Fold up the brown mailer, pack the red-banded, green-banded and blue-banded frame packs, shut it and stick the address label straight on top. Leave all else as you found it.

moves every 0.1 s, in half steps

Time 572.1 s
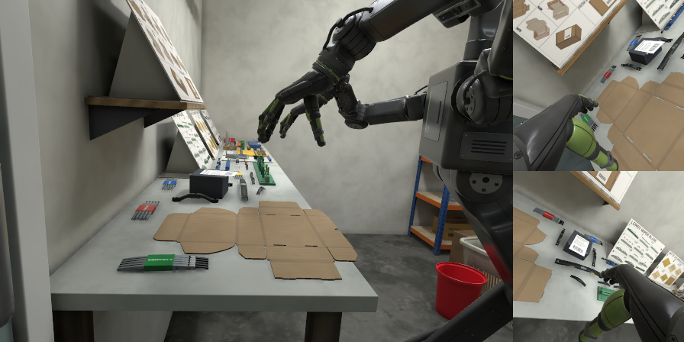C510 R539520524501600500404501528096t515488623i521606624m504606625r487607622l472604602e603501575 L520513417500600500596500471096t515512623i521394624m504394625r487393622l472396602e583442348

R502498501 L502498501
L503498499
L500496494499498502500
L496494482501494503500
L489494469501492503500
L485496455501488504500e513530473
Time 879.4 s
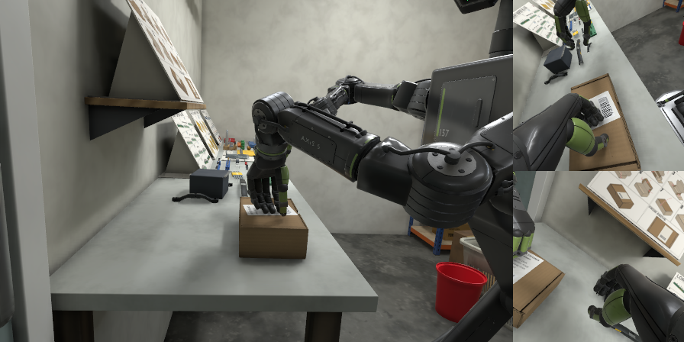C510 R512537478473596490405472489026t515526625i521568625m504567625r487568622l473569610e584478551 L515551418521597488525483405022t515472624i521433625m504436624r488435621l473431609e561520351

L467506491r499497501
L467506491m499493503
L472506497
L480506508m500492503r499497501
L489506522
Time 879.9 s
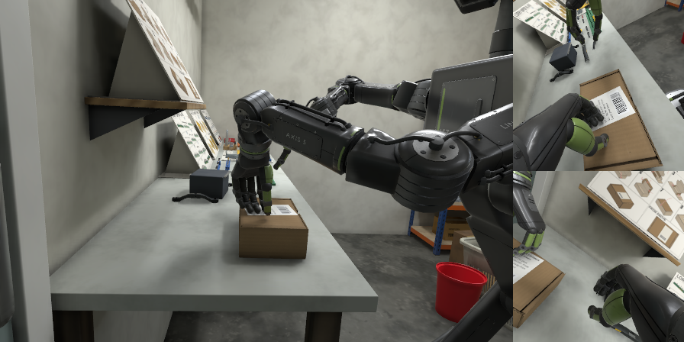C510 R512537477473596490405472489026t515526625i521568625m504567625r487568622l473569610e584478551 L507551418521597488525483405022t515472624i521433625m504436625r487434621l473431609e558516356

L494506530m500491503r500496501
L498506533
L504506531m499490503
L513506525
L524506516
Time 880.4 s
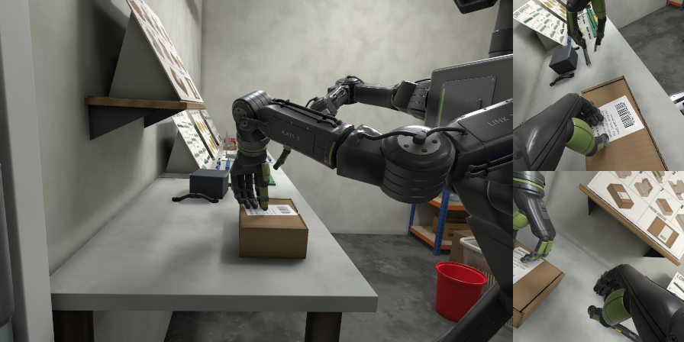C510 R512537478473596490404472489026t515526625i521568625m504567625r487568622l473569610e584478551 L506551426521597488525483405023t515472624i521433625m504435625r487433621l473431609e557515362

L535506509m500490503r500497501
L540508505r500498501
L540508505m501492503
L540508505m501494503
L540508505r500500501
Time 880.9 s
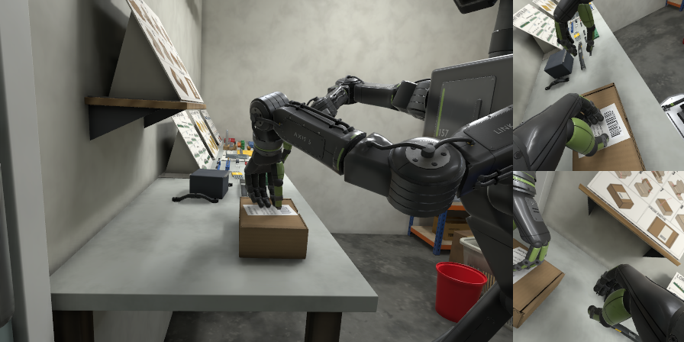C510 R512537477473596490405472489026t515526625i521568625m504567625r487568622l473569610e584478551 L515550428520597489525484405025t515472624i521433625m504431625r487431622l473431609e559520358

L540508505
L540508505m500495503r500501500
L540508505
L533508502m500496502r500501499
Lm500496502
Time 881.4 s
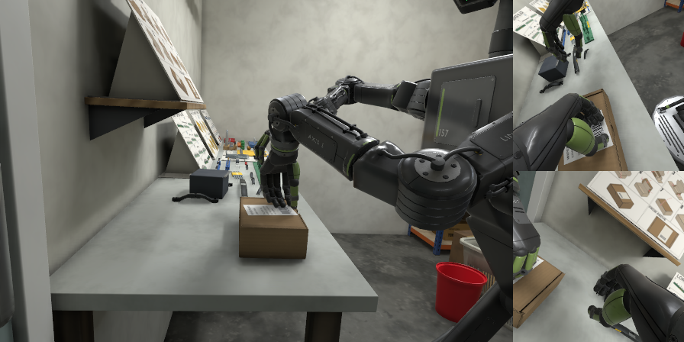C510 R512537478473596490405472489026t515526625i521568625m504567625r487568622l473569610e584478551 L523550430520597489525484405024t515472624i521433625m504432626r487432622l473431609e561523355

hold
hold
R505492504t500488500i500512501m500512501r500512500l500512500 L505478497t500513500i500488500m501483501r500488500l500488500
R510486509t500479500i500521501m500518501r500521500l499521499 L504452495500498500500t500522500i500478500m501469499r500483501l500481500
R511482512i500518500m500518500l500518499 L499442483501492503500m501478498
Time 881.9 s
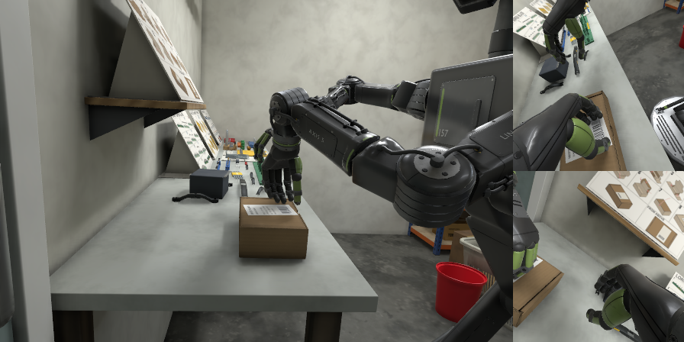C510 R512536479473596490404472489048t515516625i521580626m504578626r487580622l472582610e586478552 L524546430520597489526483405050t515484624i521422626m505415627r487422622l473419610e561521355

R513482513i500509499 L495450463503484503500t500511500m500495498r500489499
R511482512 L490464440504474506500m499505500
R509484511 L488476422504466506500m499505500
R509484511 L488482414504462506500r500499500
R511484512 L490482417505464504500
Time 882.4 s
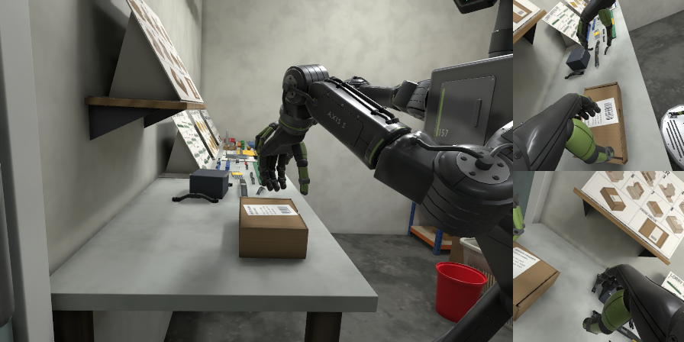C510 R515532482473596489405472489068t515505625i521588625m504588625r487589622l472591609e592478554 L521537414518598497550488414068t515495624i521412625m504411625r487411621l473412609e565520341

L488484416503464503500
L488482416503464505500
L488482414504462506500
L490484417504462506500
R503498499 L490484415504462506500
